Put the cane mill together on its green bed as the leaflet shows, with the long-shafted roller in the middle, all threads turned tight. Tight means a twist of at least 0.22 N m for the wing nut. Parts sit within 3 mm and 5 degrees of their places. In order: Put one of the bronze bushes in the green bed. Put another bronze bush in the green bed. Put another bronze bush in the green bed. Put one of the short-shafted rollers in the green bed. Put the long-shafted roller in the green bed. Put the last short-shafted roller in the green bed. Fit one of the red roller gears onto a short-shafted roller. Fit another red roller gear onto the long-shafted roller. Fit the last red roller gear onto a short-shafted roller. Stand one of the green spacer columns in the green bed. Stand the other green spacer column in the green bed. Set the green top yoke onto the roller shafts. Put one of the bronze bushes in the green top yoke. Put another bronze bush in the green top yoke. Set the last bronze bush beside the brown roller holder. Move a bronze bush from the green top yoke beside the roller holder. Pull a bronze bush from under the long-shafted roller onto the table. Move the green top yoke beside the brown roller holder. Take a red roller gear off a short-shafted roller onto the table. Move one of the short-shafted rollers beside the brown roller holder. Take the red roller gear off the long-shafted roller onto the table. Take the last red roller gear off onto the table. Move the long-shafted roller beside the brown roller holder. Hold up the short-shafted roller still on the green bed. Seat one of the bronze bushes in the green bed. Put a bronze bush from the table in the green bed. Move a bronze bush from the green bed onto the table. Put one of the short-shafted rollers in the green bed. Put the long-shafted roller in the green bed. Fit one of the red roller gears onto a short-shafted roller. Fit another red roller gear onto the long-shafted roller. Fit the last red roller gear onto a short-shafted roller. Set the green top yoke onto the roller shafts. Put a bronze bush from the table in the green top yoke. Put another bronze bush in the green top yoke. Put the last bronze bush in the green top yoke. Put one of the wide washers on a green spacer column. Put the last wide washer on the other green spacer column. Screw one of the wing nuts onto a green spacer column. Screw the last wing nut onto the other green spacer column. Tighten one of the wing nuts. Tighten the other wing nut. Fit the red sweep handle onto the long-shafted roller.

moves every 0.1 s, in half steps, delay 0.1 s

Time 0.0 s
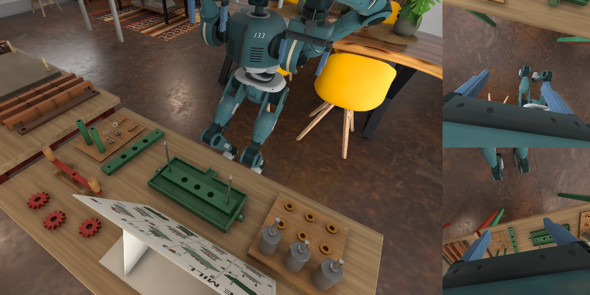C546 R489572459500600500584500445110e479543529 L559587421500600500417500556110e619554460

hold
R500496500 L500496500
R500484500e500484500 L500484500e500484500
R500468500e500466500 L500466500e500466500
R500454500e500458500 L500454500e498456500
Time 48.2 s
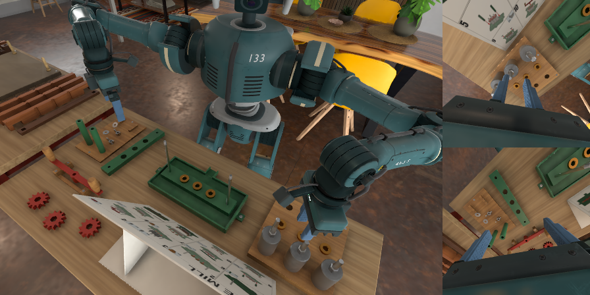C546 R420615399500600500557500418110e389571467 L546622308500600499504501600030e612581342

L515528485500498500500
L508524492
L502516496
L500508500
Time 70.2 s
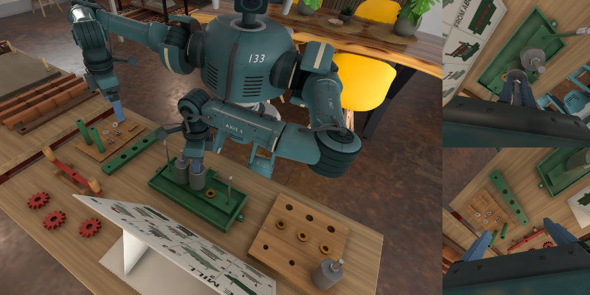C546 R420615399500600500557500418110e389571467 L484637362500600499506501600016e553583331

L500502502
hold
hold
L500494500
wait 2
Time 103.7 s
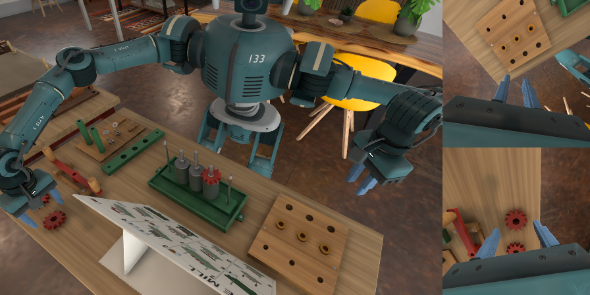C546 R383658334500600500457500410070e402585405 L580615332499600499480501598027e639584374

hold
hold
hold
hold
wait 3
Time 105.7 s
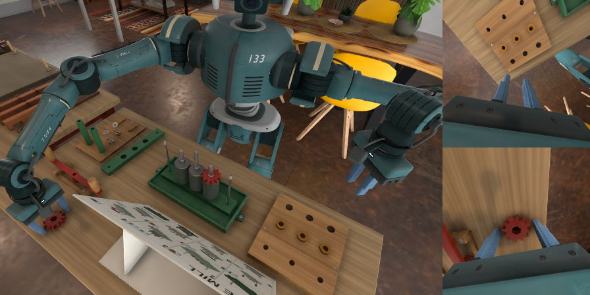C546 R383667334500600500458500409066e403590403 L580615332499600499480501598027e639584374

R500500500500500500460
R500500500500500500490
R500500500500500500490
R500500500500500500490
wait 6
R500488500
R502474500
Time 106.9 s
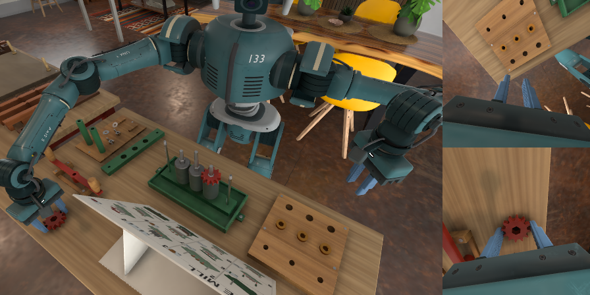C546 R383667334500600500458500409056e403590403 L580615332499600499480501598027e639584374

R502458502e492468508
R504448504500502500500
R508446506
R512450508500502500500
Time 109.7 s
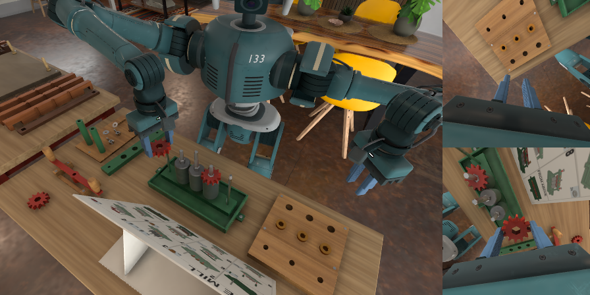C546 R463615361500600499433499426056e407550412 L580615332500600499480501598027e639584373

R578492501500508500500e551474464
R570496499500508500500e547482466
R554500498500506498500e537490473
R538502497500504498500
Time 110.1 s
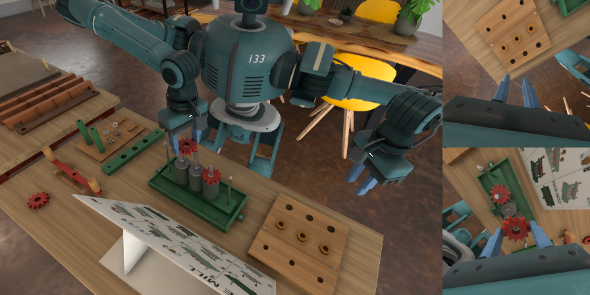C546 R480614361499600500428499430056e418545404 L580615332500600499480501598027e639584373

R522506497
R512506500
R504504500
hold
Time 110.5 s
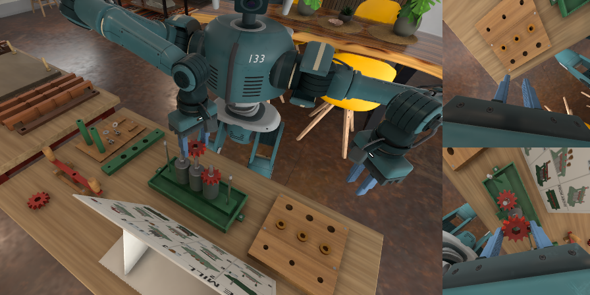C546 R484615361500600500427500431056e422544401 L580615332500600499480501598027e639584374

hold
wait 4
R500500502
R500502504500500502500
R502504504
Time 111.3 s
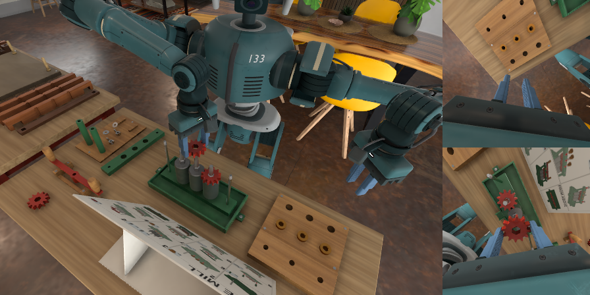C546 R484616361500600500427500431056e422544400 L580615332499600499480501598027e639584374

R502508504
R500510502
R500510500
R500508500
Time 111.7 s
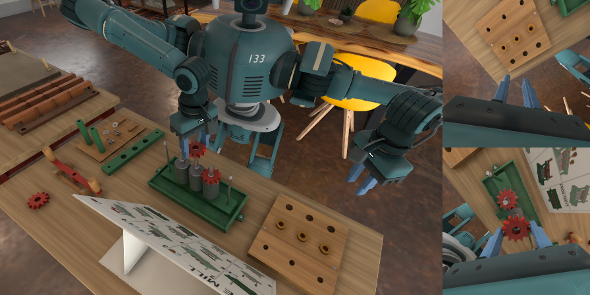C546 R484618362499600500427499431056e423544400 L580615332499600499480501598027e639584374

R500510500
R500510500
R500510500
R500510500
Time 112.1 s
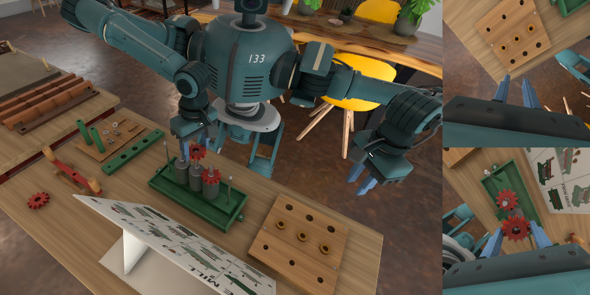C546 R484620362499600500427499431056e423545399 L580615332499600499480501598027e639584374

R500510500
R500510500
R500510502
R500510502
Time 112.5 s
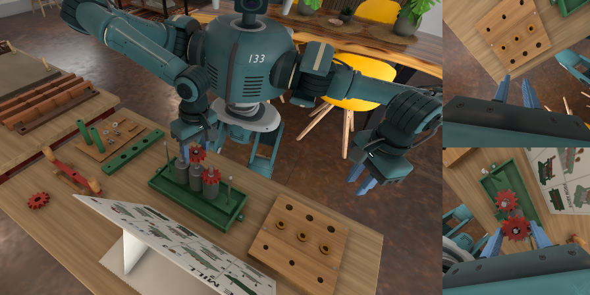C546 R484622362499600500427499431056e423546398 L580615332499600499480501598027e639584374

R500508500
R500508500
R500510500
R500510500
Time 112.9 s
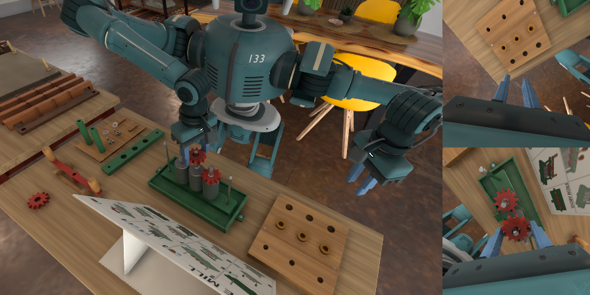C546 R484625362499600500427499431056e423547398 L580615332499600499480501598027e639584374

R500510500
R500510500
R500510500
R500510500
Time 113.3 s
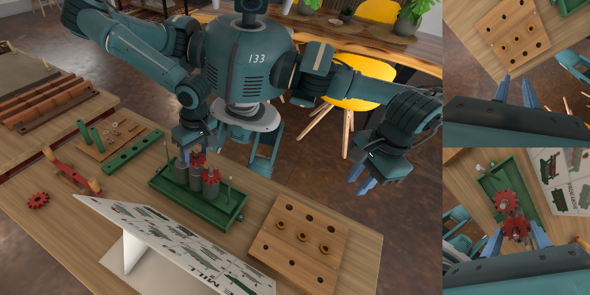C546 R484627362499600500427499431056e423549397 L580615332499600499480501598027e639584374

R500510500
R500508500
R500508500
R500510500
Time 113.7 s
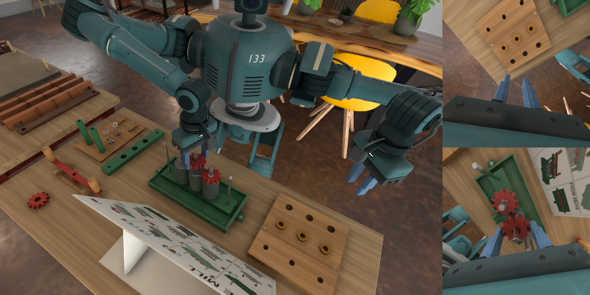C546 R484629362499600500427499431056e423549396 L580615332499600499480501598027e639584374

R500510500
R500510500
R500510500
R500510500
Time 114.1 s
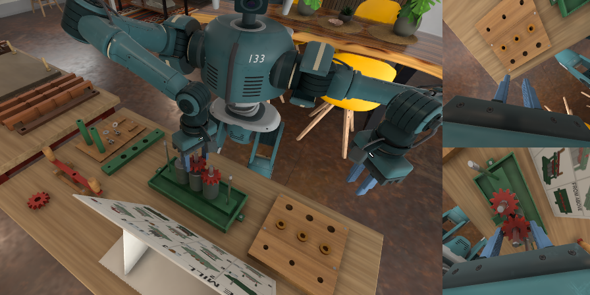C546 R484632362499600500427499431056e423550395 L580615332499600499480501598027e639584374

R500510500
R500510500
R500510500
R498510500
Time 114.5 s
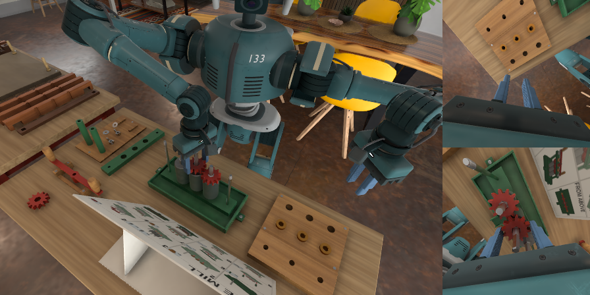C546 R484634362499600500427499431056e423552395 L580615332499600499480501598027e639584374

R498510500
R498510500
R498508502
R498506502
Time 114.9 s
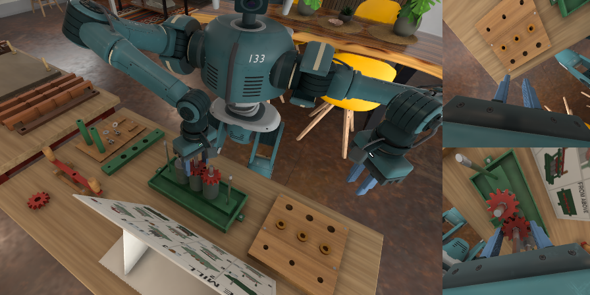C546 R484636362499600500427499431056e423553394 L580615332499600499480501598027e639584374

R500502500
hold
hold
hold
R498500500500498500511
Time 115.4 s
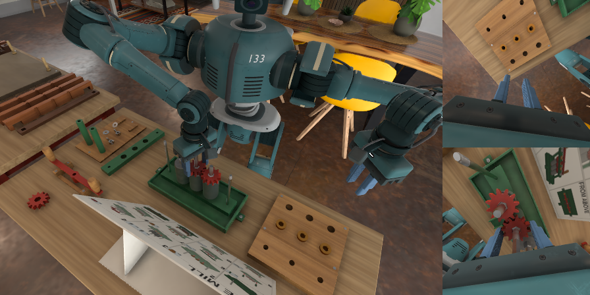C546 R484637362499600500427499431056e423553394 L580615332499600499480501598027e639584374

hold
hold
hold
R502494500e504490504
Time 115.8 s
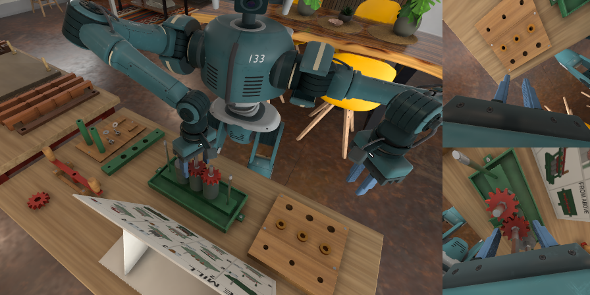C546 R484637362499600500428499431067e423553394 L580615332499600499480501598027e639584374

R502482500
R500462500
R500440500
R500432500
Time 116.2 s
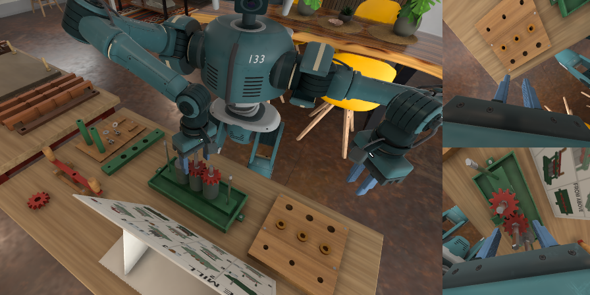C546 R484631362499600500428499431067e423550395 L580615332499600499480501598027e639584373

R500432500
R496444500500500500503
R492462498
R482478497500498500500
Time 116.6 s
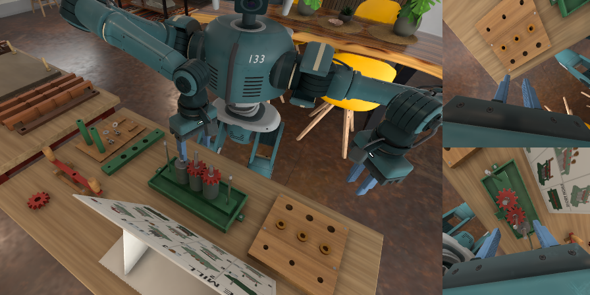C546 R484618362499600499428499431070e422545400 L580615332499600499480501598027e639584373

R470488497500496500500
R456496496500494500500
R444502494500492500500
R432508494500492500500e461512529
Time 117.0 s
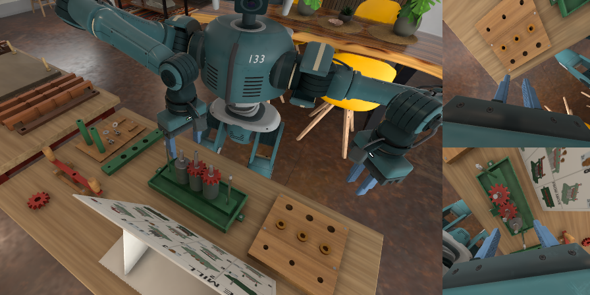C546 R476616361499600499430499428070e417546404 L580615332499600499480501598027e639584373

R422514493500492500500
R414518491500490500500
R408524491500488502500
R404530491500488502500
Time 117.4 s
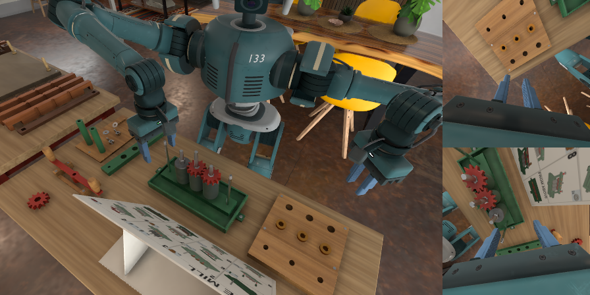C546 R458619359500600499436499423070e408550411 L580615332499600499480501598027e639584374

R400532490500490500500
R398534490500490500500e465532537
R400536490500488502500e471528535
R402538492500488502500e475532529
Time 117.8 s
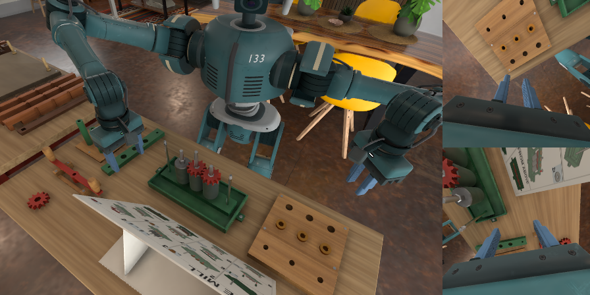C546 R437626357500600499442499418070e399558419 L580615332499600499480501598027e639584374

R402538492500490500500e479532525
R400540490500490500500e483530519
R402540490500488500500e487526514
R404540491500488502500
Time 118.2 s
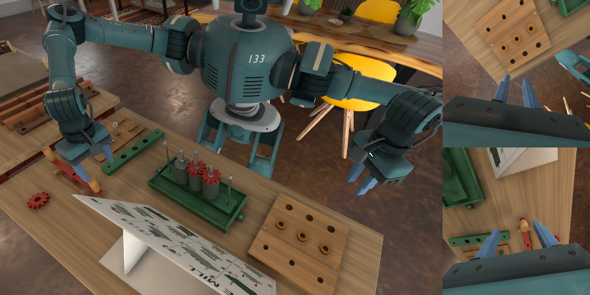C546 R415634355500600500449500414070e394565425 L580615332499600499480501598027e639584374

R402542492500490502500
R402542490500490500500
R402542490500488500500
R404542489498488502500
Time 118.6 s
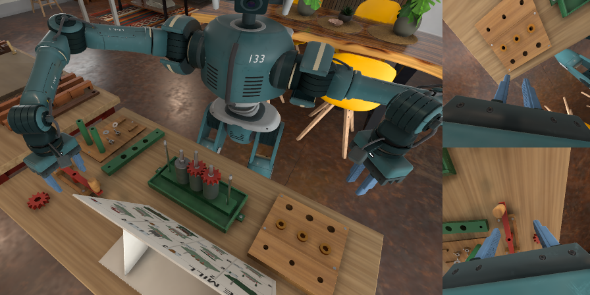C546 R394644353500600500456500410070e392571426 L580615332499600499480501598027e639584374

R404542489498488502500
R406542491500488502500
R414540491500488500500
R430534491500490500500
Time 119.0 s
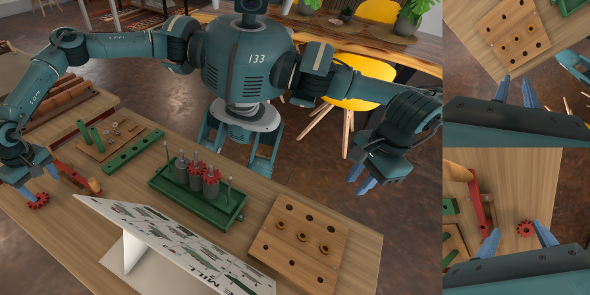C546 R373653351500600500465500406070e392578422 L580615332499600499480501598027e639584374

R452526492498494502500
R472516495498496502500
R486510497
R496508498
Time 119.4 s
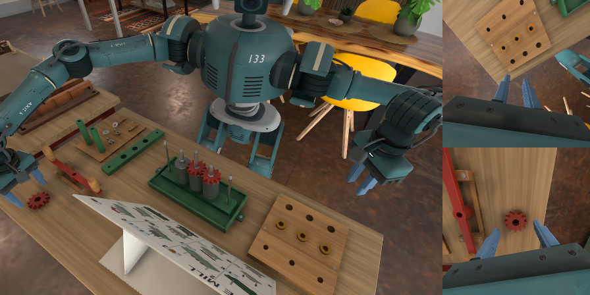C546 R363658350500600499469499405070e394585416 L580615332499600499480501598027e639584374

hold
R500500500
hold
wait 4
R500508500
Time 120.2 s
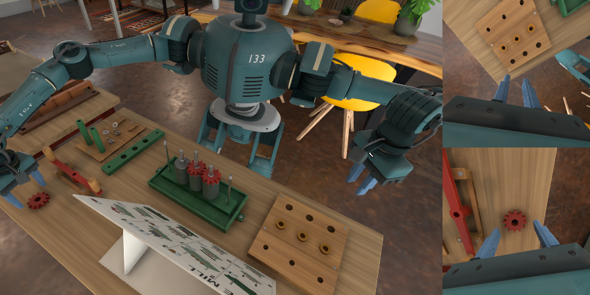C546 R363659349500600499469499405070e395585415 L580615332499600499480501598027e639584373

R502518502
R504528504
R502534504
R502530502
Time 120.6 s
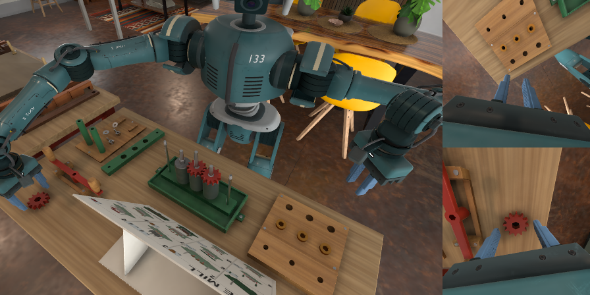C546 R364663350500600499469499405070e395587415 L580615332499600499480501598027e639584373

R502522500502498500500
R500512500
R498508500500500500500
hold
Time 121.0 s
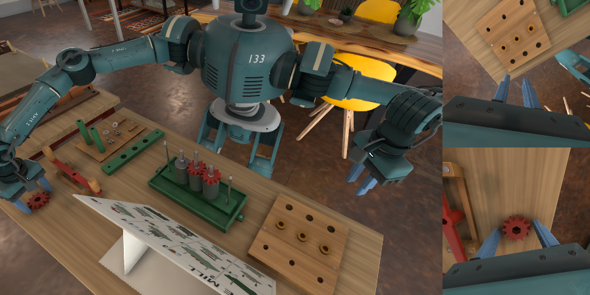C546 R364667350500600500469500405070e396590414 L580615332499600499480501598027e639584374

hold
R500500500500500500460
R500500500500500500460
R500500500500500500460
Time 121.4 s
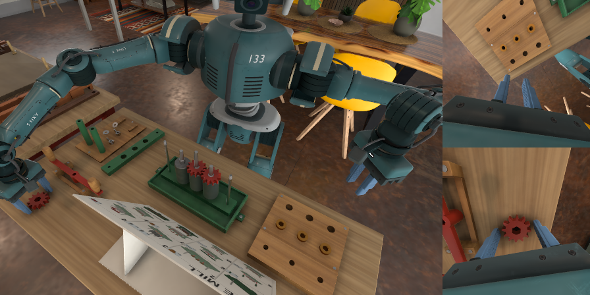C546 R364668350500600500469500405066e396590414 L580615332499600499480501598027e639584374

R500500500500500500460
R500500500500500500490
R500500500500500500490
R500500500500500500490
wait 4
R502488500
R504476500
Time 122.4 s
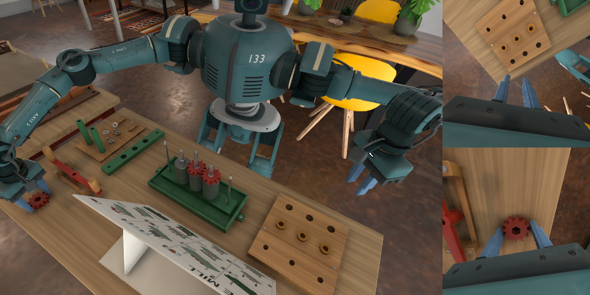C546 R364668350500600500469500405056e396590414 L580615332499600499480501598027e639584374

R508468502
R514462503500502500500e493470514 Le502500500
R524460503e493464518
R534460505500502500500
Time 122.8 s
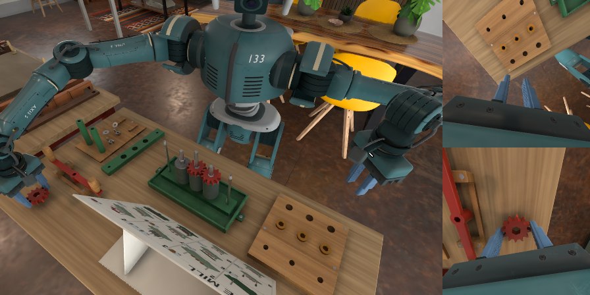C546 R366660350499600500469500405056e394585417 L580615332500600499480501598027e639584373

R544460508500504500500
R554456508
R568452510500504498500
R578450511500506498500
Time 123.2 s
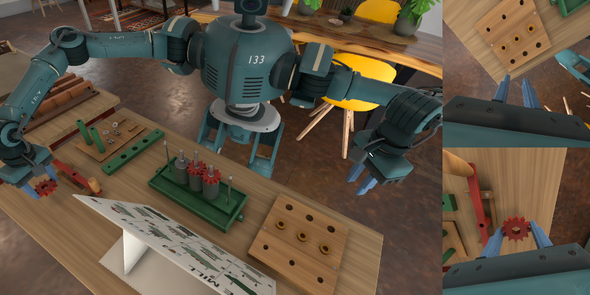C546 R376652352499600500467499406056e392578423 L580615332500600499480501598027e639585373

R587450513500506500500
R591450515500506500500
R593450515500506498500
R593452515500506498500
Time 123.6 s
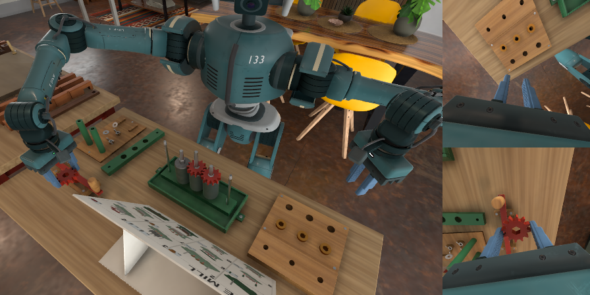C546 R395641355499600499462499407056e391572429 L580615332500600499480501598027e639585373

R595454515502506498500e506468502
R597456515502506498500e510466494
R597458515
R597458515500506500500
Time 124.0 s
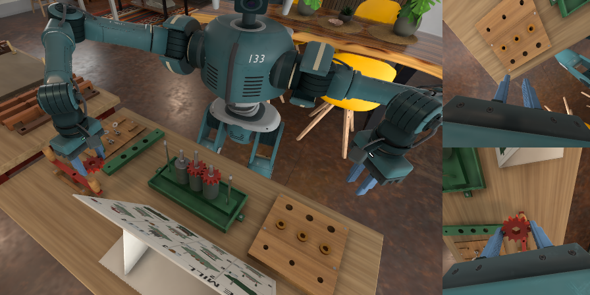C546 R416631359500600500458500409056e392565429 L580615332499600499480501598027e639584373

R597458515500506500500
R597462515500506498500
R597466515500506498500e525466471
R595468515500506500500e529462469
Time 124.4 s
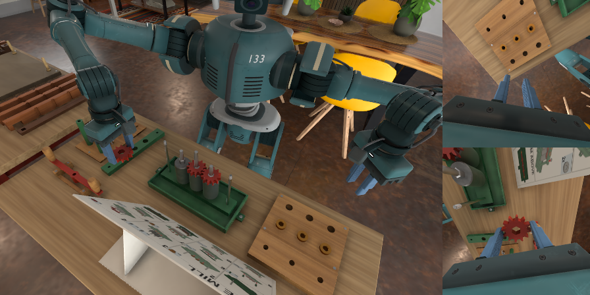C546 R437623362500600500454499411056e395559425 L580615332500600499480501598027e639584373

R587472513500506500500e531466467
R580478511e531470469
R574484511500504498500
R568490512500504498500
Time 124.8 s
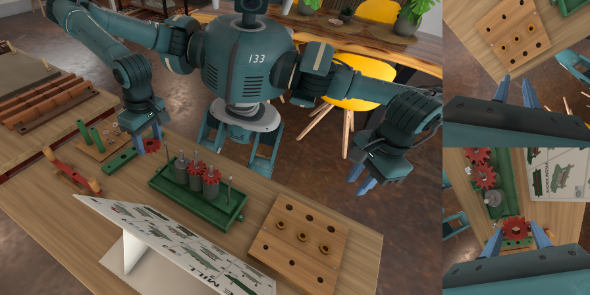C546 R455617365499600499451499413056e402552418 L580615332500600499480501598027e639584374

R560494510500504500500
R552500508500504500500
R544506506
R536512505500502498500
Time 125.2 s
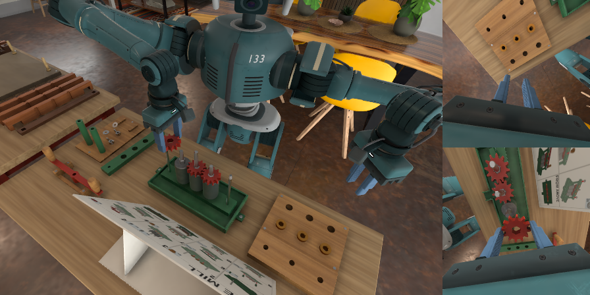C546 R468617367499600499449499414056e408548412 L580615332500600499480501598027e639584373

R524518503
R516520503500502500500
R508516502
R504510500
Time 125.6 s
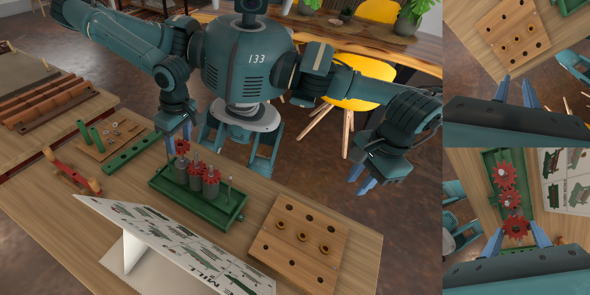C546 R473621368500600499447499415056e411548408 L580615332500600499480501598027e639584373

R500504500
hold
hold
R500500500
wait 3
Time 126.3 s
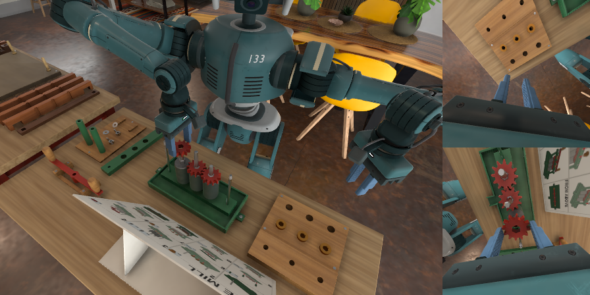C546 R473622368500600499447499415056e412549407 L580615332499600499480501598027e639584373

R500500502
R500504502500498500500
R500508500
R500510500
R500510500
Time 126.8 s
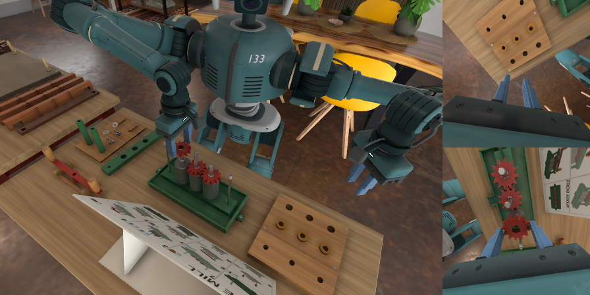C546 R473623368500600499448499414056e412549407 L580615332499600499480501598027e639584374

R500510502
R500510500
R500510500
R500510500
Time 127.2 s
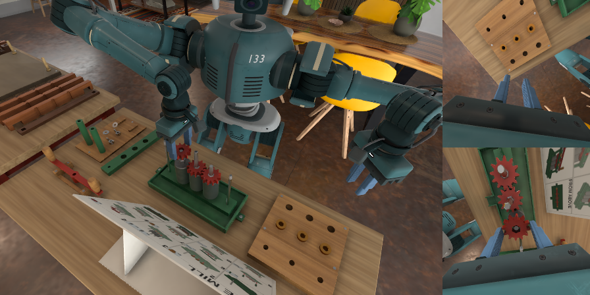C546 R473626368500600499448499415056e412550406 L580615332499600499480501598027e639584374

R500510500
R500510500e504498498
R500510500
R500508500
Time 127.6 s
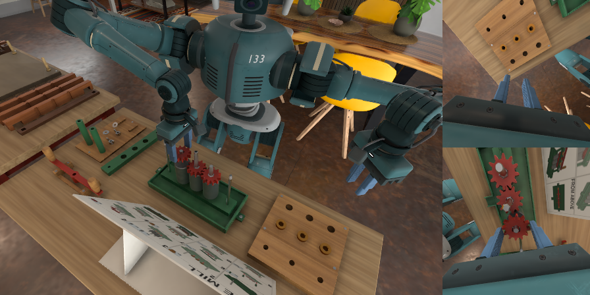C546 R473628368500600499448499415056e412551405 L580615332500600499480501598027e639584373

R500510500
R500510500
R500510500
R500510500
